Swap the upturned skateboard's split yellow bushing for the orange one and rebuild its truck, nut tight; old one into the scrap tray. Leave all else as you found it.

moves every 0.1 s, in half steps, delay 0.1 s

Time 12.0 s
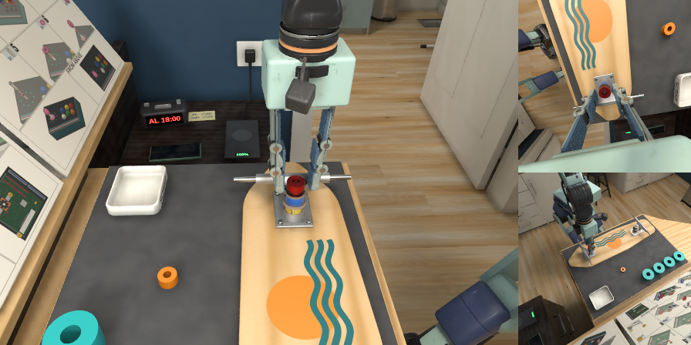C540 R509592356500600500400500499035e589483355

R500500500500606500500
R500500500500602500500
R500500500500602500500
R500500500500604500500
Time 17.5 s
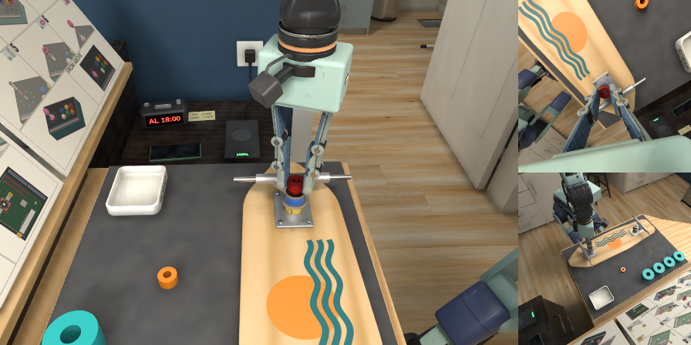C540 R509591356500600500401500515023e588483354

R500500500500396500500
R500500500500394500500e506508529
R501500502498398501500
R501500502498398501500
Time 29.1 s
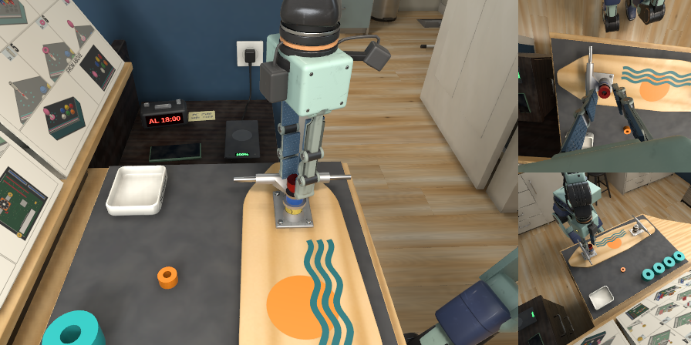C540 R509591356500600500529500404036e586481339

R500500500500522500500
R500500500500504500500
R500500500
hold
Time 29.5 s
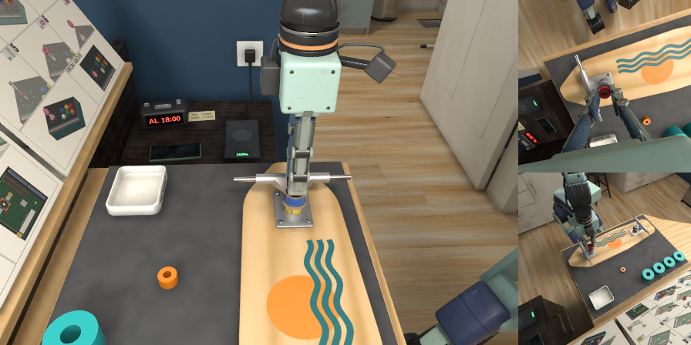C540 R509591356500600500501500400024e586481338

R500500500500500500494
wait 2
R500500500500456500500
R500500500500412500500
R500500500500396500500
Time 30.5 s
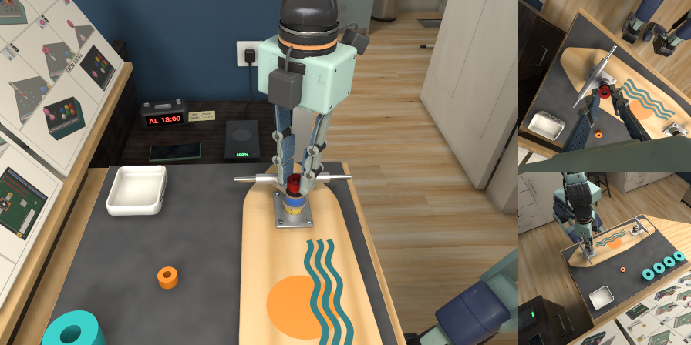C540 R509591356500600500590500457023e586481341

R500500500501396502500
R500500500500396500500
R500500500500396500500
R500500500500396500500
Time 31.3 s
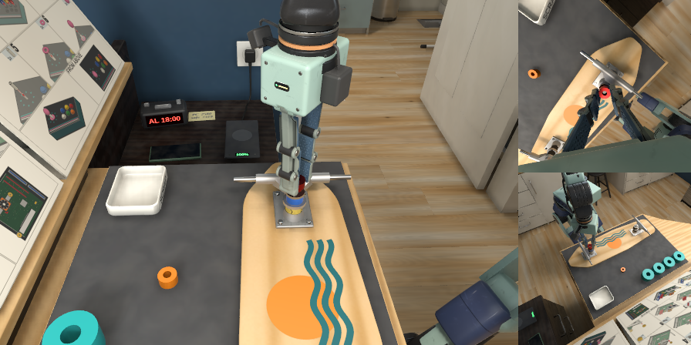C540 R509591356500600500542500591023e588482347

R500498500500394500500
R500498500500394500500
R500498500500396500500
R500498500500396500500
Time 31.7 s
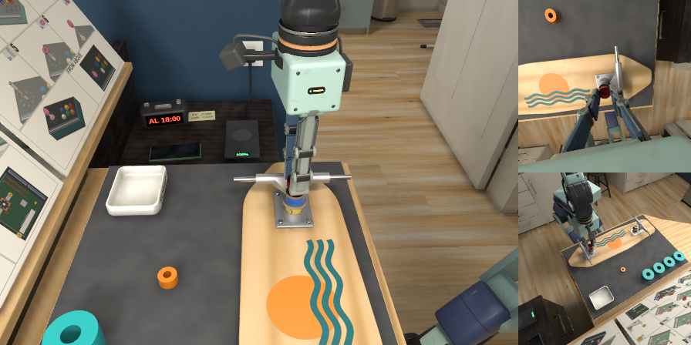C540 R509591356500600500464500593023e588482351

R500500500500398500500e505504525
R500498500500396500500
R501498502500396500500
R501498502500396500500
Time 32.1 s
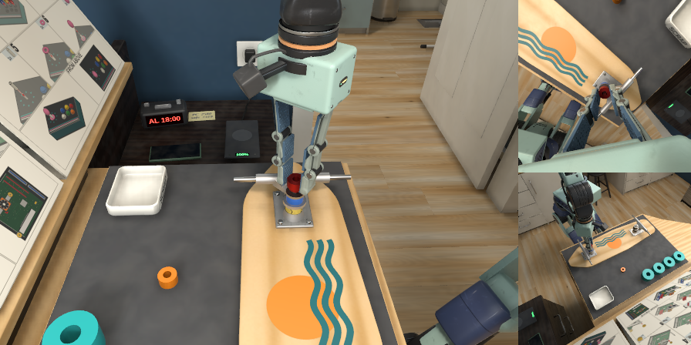C540 R509591356500600500413500549023e589483355

R501498502500398500500
R500498500500396500500e504510530
R500498500500396500500
R501498502498396501500
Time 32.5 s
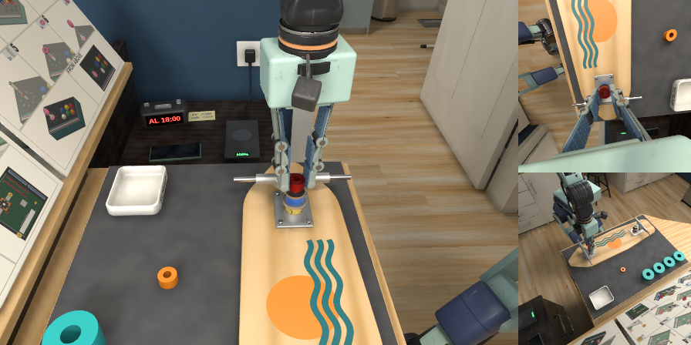C540 R509591356500600500404500474023e589485360

R501498502500396500500
R501498502500398500500
R501498502500396500500e502520543
R501498502500396500500
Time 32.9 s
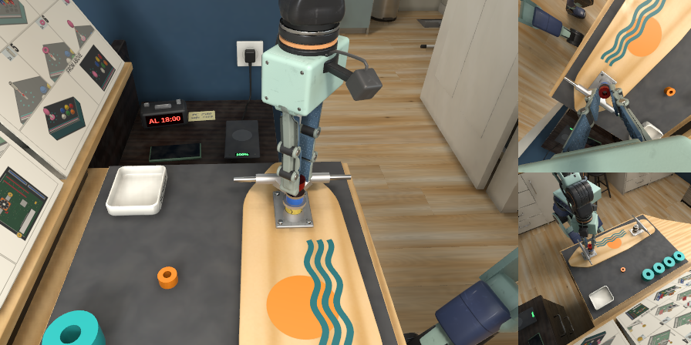C540 R509591356500600500451500413023e590488367

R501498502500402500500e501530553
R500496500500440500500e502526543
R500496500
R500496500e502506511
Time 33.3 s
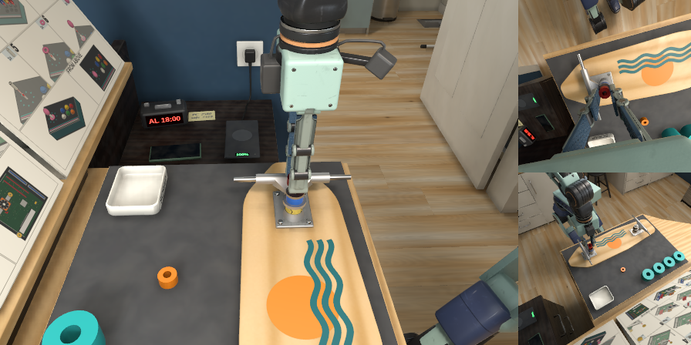C540 R509590356500600500506500400023e590493377

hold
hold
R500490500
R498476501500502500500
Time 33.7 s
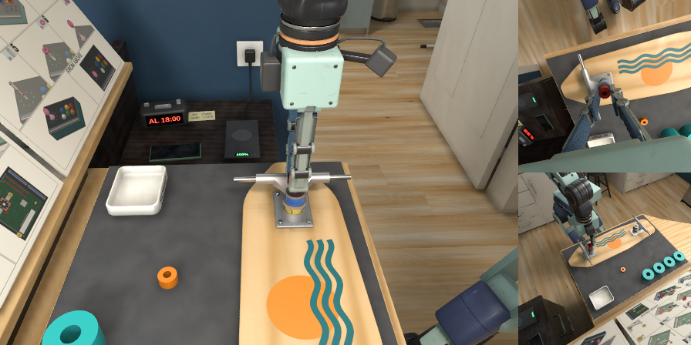C540 R509589356500600500506500400023e591494378

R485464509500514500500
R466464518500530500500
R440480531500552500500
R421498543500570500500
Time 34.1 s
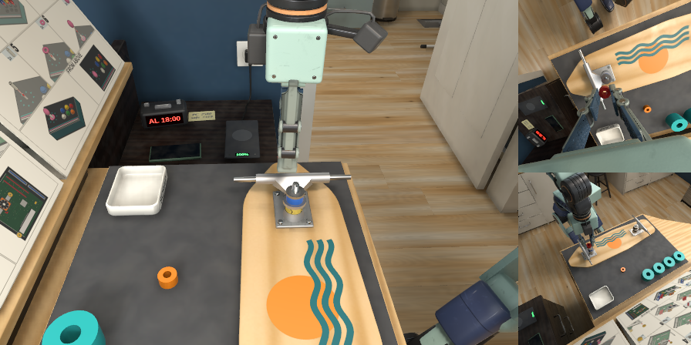C540 R502582360500600500482500402024e586494376

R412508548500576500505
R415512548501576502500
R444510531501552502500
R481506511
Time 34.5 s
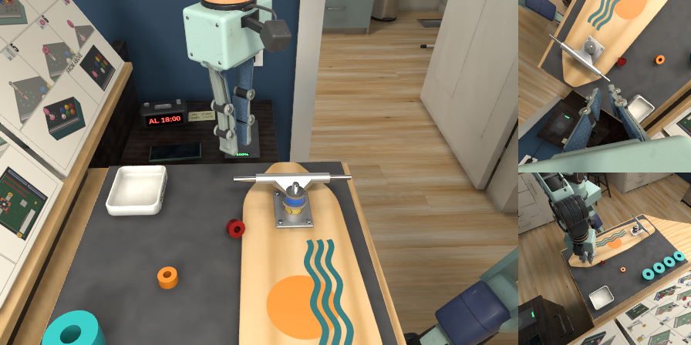C540 R486584369501600499437500422019e572502375

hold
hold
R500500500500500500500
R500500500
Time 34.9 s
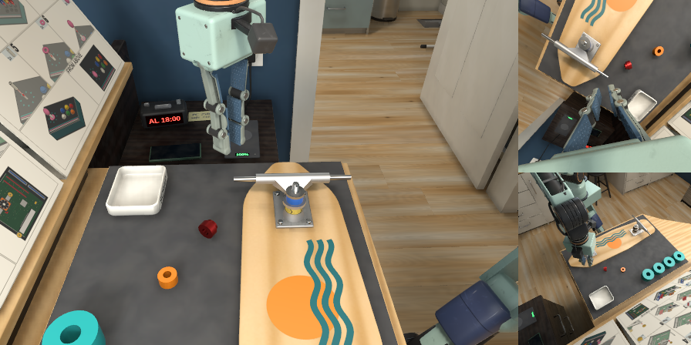C540 R486584370500600500436500423019e572502375

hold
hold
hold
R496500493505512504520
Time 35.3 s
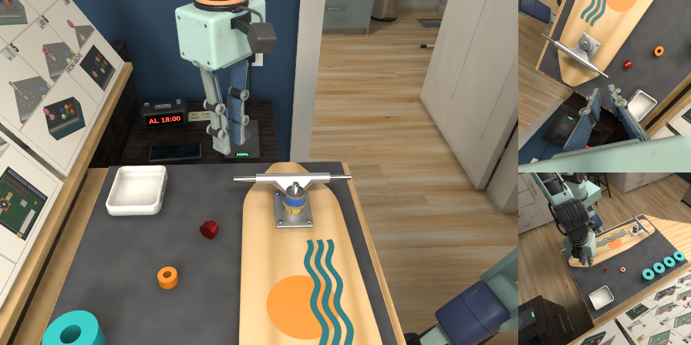C540 R486584370501600499436500423019e572502375

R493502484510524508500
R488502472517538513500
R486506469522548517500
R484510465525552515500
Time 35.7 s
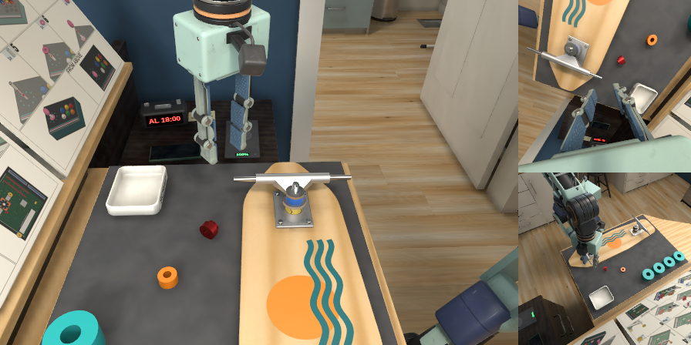C540 R483585365493599512418501443039e573496367

R485514463528554511500
R482520462531556509500
R485524463532556507500
R485528463532556507500
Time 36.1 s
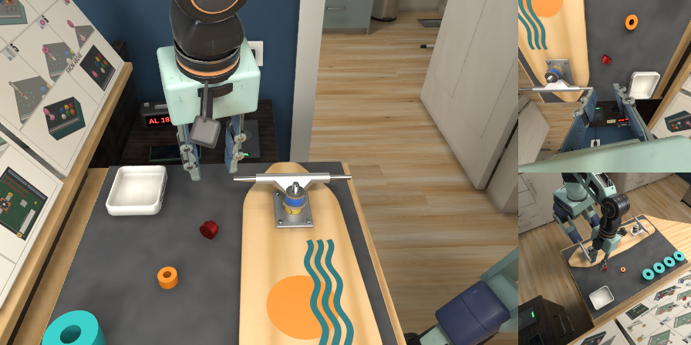C540 R479589357496593537402503482039e563497351

R487532466531554505500e426552439
R486536464532556502500e415576436
R485542463531556498500
R485544463528552493500
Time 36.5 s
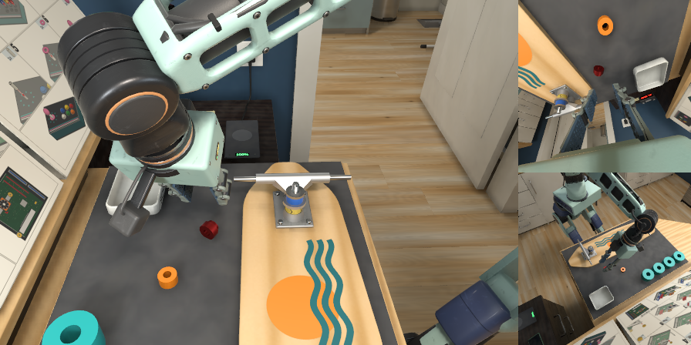C540 R476597349515582555403501524039e545513337

R487544466525548492500
R492536475521536492500
R497524483516524495500
R499512494508512498500
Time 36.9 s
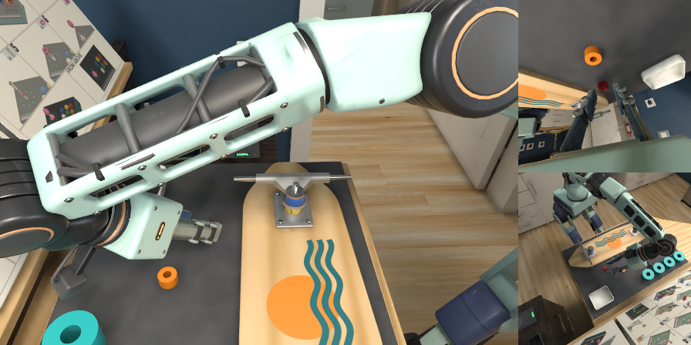C540 R474604343536571560414500550039e533539323

R499504498502504499500
R500502500
hold
hold
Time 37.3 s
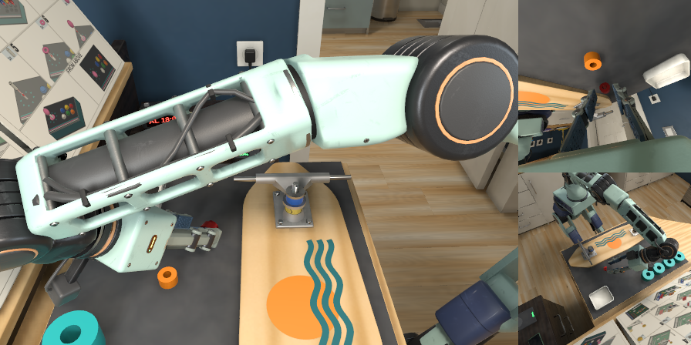C540 R474605342537571560415500552039e532541322

hold
R503506505
R508512509
R508514514
R507514512
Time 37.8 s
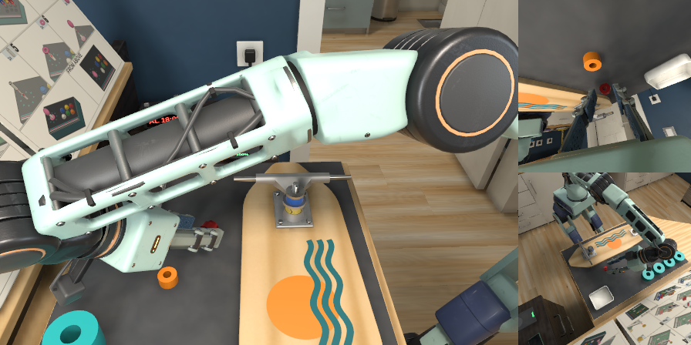C540 R475606344537571560415500552039e533539324

R507514512
R506510510
R504506507
hold
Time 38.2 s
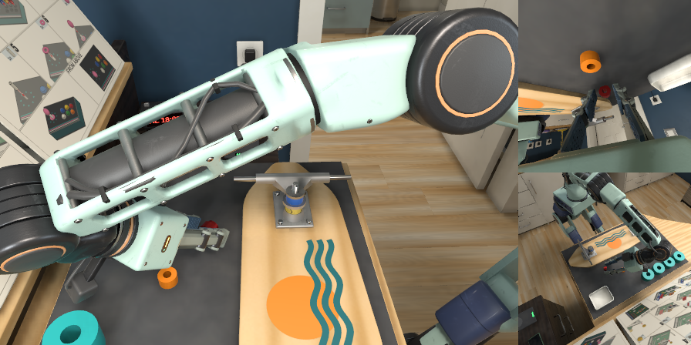C540 R477609346537571560415500552039e533538326

hold
R500500500500500500480
hold
hold
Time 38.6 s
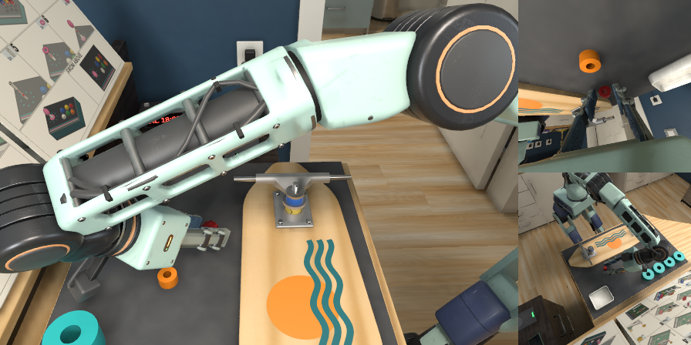C540 R477609346537571560415500552030e533537326

hold
hold
hold
R500500500500500500495
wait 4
R500486500
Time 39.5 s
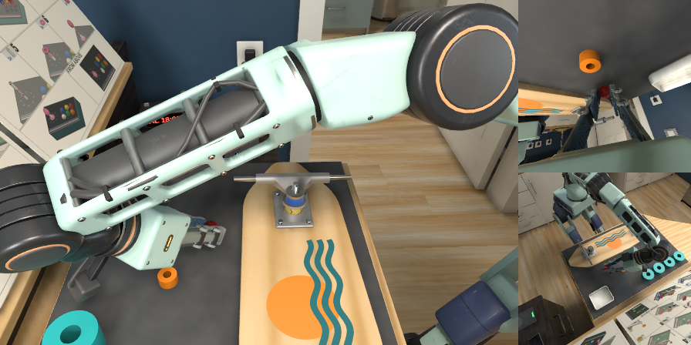C540 R477609346537571560415500552023e533537326

R500472500497500502500
R499476503481500511500
R501486506462498523500
R502492508450498530500
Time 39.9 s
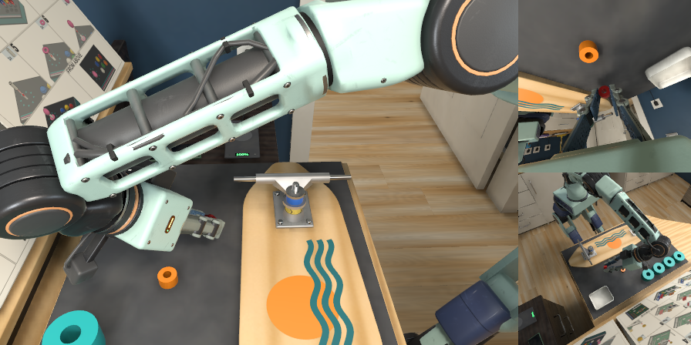C540 R477605347530581550414500551023e538525334

R502492503444500531500e572406609
R502496503442500532500e576424613
R502498503442498532500
R501498502442498532500
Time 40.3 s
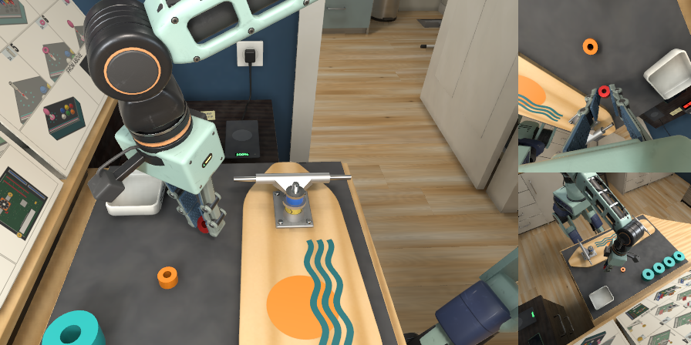C540 R477604348507599513413500550023e554508356

R500498504442498532500
R500500507441498530500
R500500507441498530500
R501504506440498531500
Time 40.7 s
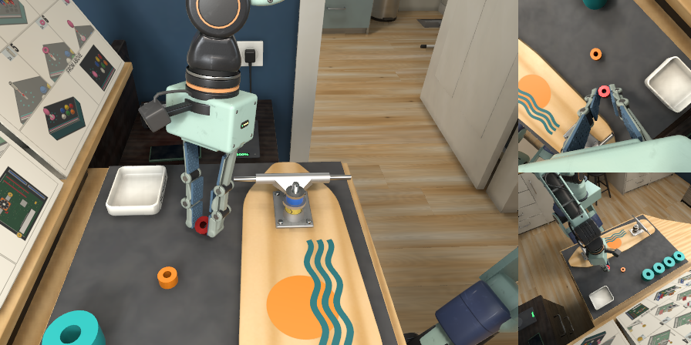C540 R478604349484594471413500549023e570507379

R502504508442498532500
R501502509451498527500e558590610
R500502507463498520500
R499510503478500511500
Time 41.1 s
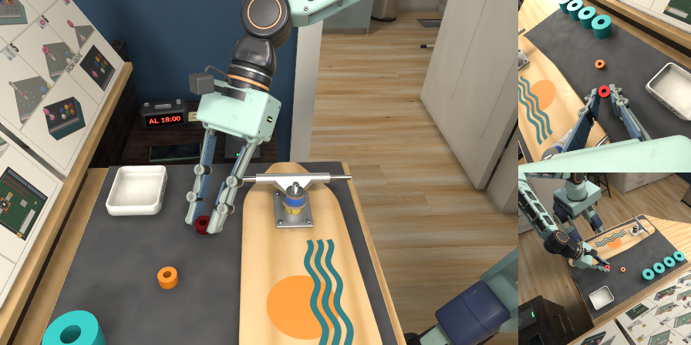C540 R478605350468573440412500547023e582523401

R500514500
R499512498
hold
hold
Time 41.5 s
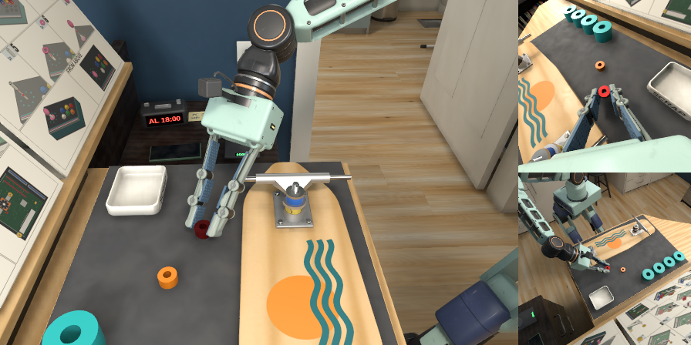C540 R478607350467571438412500548023e583526403

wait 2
R500502500
R500504500
R500506500
R500506500
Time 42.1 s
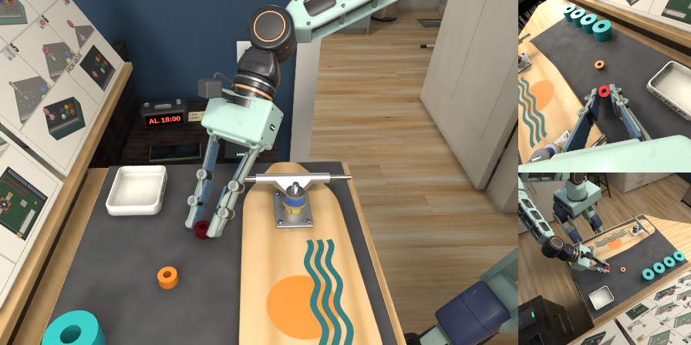C540 R478608350467571438412500548023e583527403

R500506500
R500504500
R500504500
R501506502
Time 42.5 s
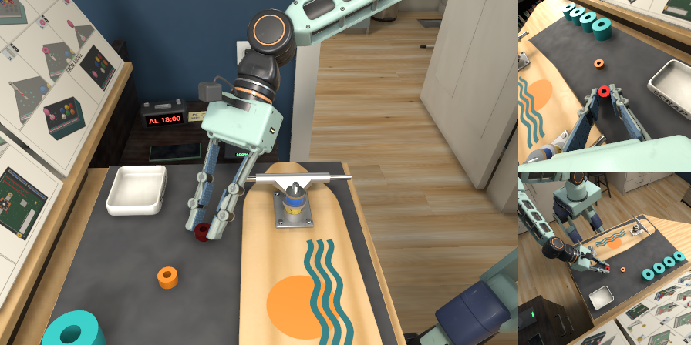C540 R478609350467571438412500548023e582527403

R500506500
R500506500
hold
R500500500
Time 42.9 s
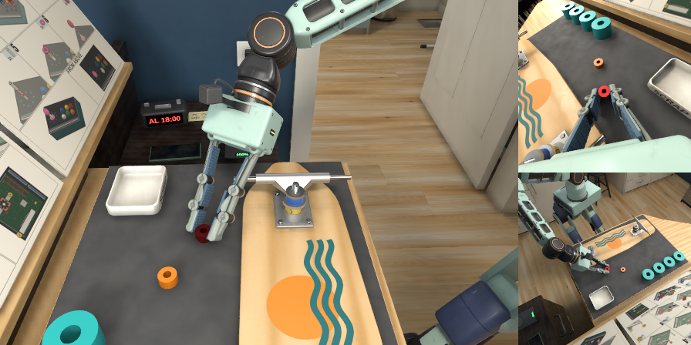C540 R478610350466571438412500548023e582527403

hold
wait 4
R500500500500500500516
hold
hold
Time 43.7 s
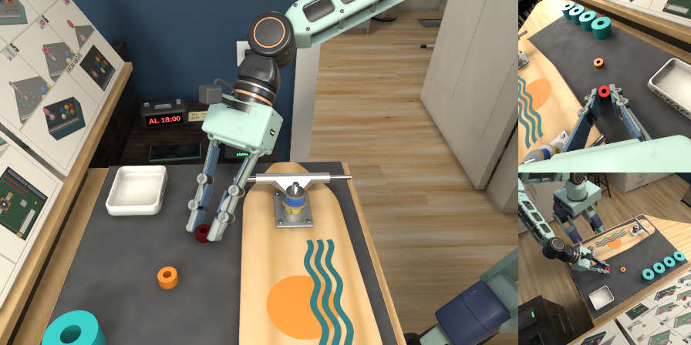C540 R478610350467571438412500548030e582527403

hold
R501500502
R508486514
R515468526
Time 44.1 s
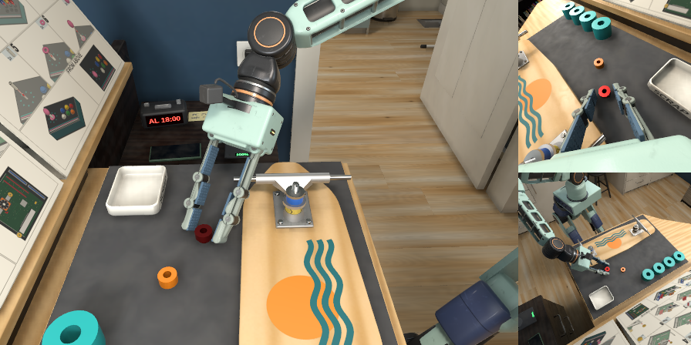C540 R479609351467571438412500548040e583527403

R525446522510494497500
R533432508520488490500
R542428500530484487500
R549432501534480487500
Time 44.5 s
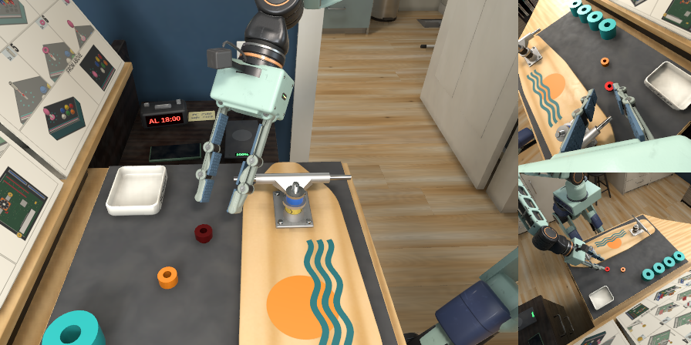C540 R486595355475580446409499541040e587513396

R557438501540476485500
R562452503546476484500
R566468501549474485500
R567484502549474485500
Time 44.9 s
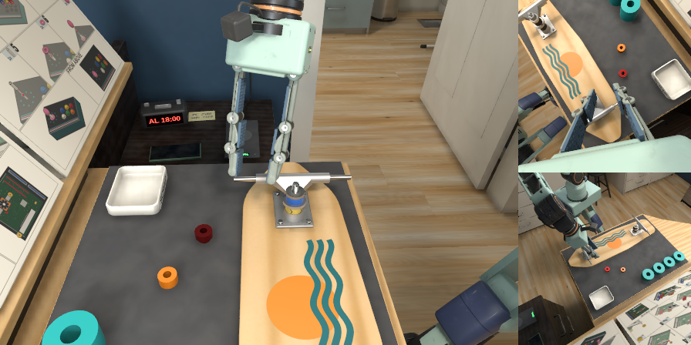C540 R499584355491596472403498525040e590495380

R561502505547476488500
R551516504542478492500
R532522502525486495500
R510520501e495502499
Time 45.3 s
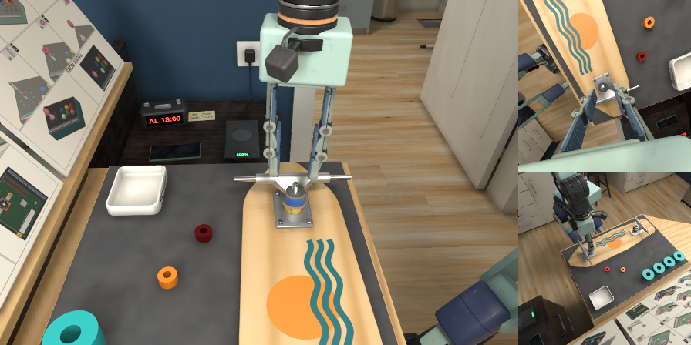C540 R509586356499600498401499510040e592488368

R501514502
hold
hold
hold
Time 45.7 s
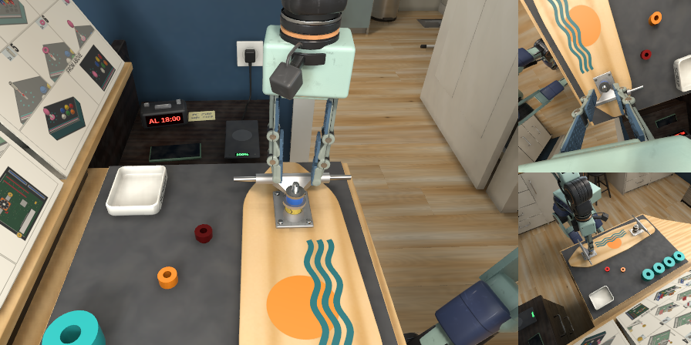C540 R509588356500600500400500509040e591488368

hold
R500510500
R502518499
R502522499
R500520500
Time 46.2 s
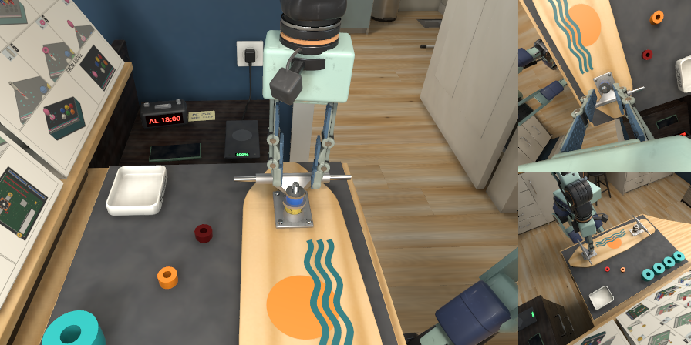C540 R510590356500600500400500509040e591488369

R497518499502500499500
R499516498
R500510500
hold
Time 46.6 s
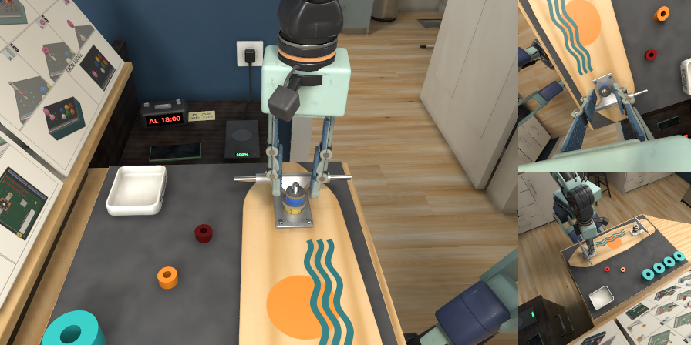C540 R509594356500600500400500509040e589489369

R500500500
R499500498500500500483
hold
R500502500
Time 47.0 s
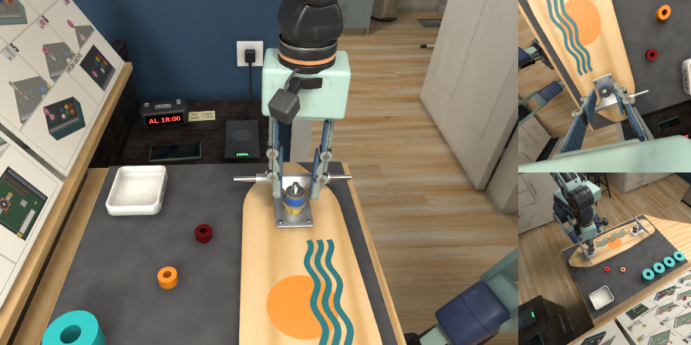C540 R509595356500600500400500509032e588490370

hold
hold
hold
R500492500
R500480500
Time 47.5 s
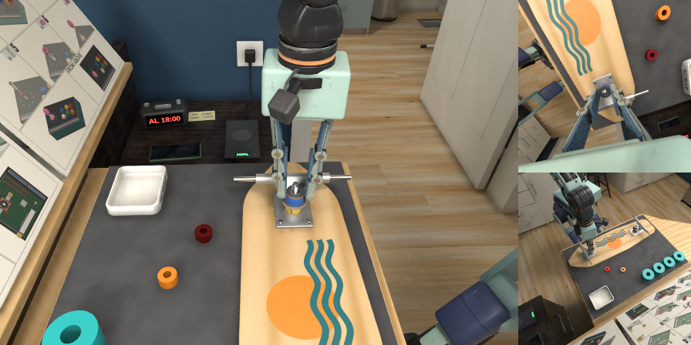C540 R509594356500600500400500509026e589489369

R500470500
R498466501
R483462503
R461462505
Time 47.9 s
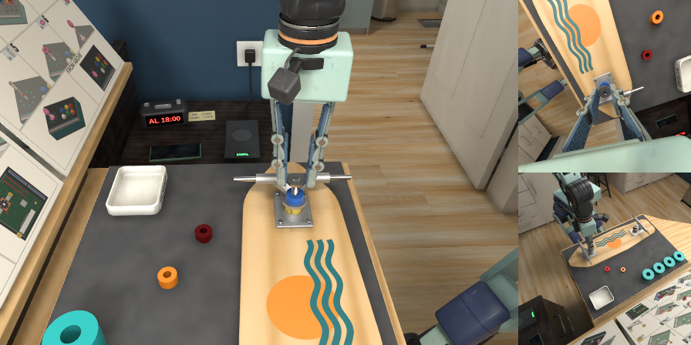C540 R509588356500600500400500509026e590488368

R431480509
R409500512
R402508514e416558520
R400512513e418562511
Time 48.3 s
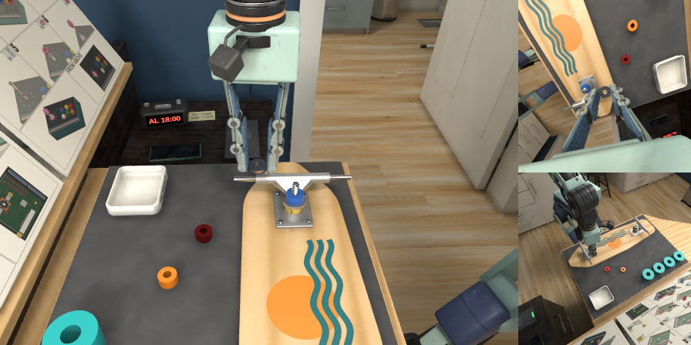C540 R493585358502600500400502509026e580494370

R408528513
R422550509
R450572506
R479584503
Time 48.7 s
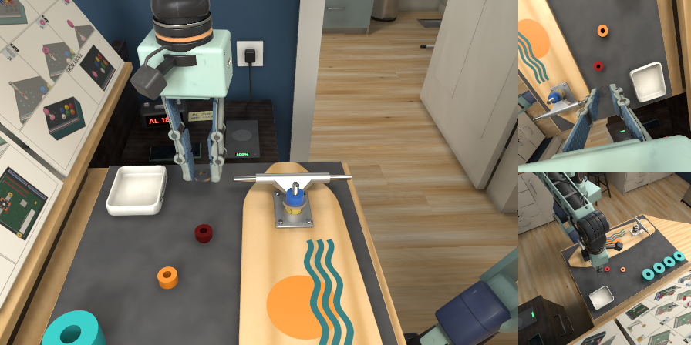C540 R474595361502600500400502509026e559511371

R495578503
R500560500499500503500
R501538502
R500524500
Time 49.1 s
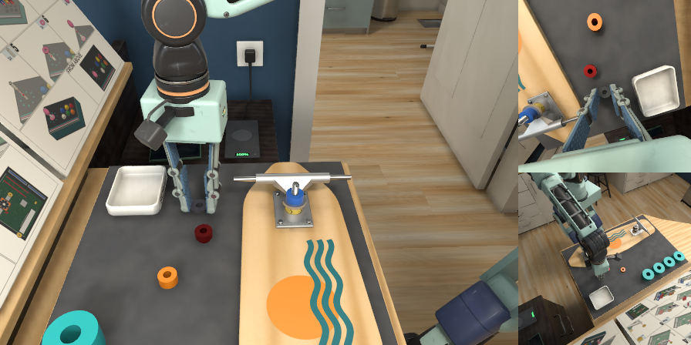C540 R474608361500600500400500509026e557515373

R500512500
hold
hold
R500500500500500500513
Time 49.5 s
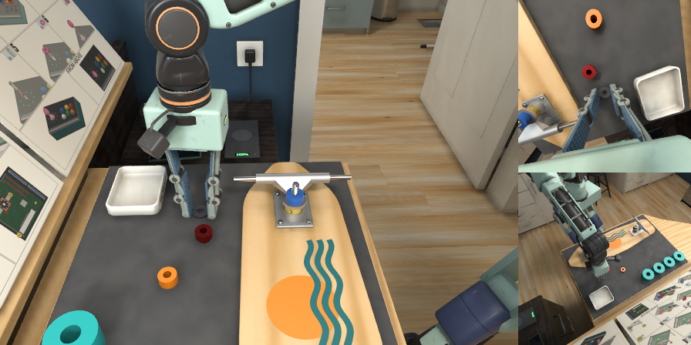C540 R474610361500600500400500509026e557516373

hold
hold
hold
R500488500
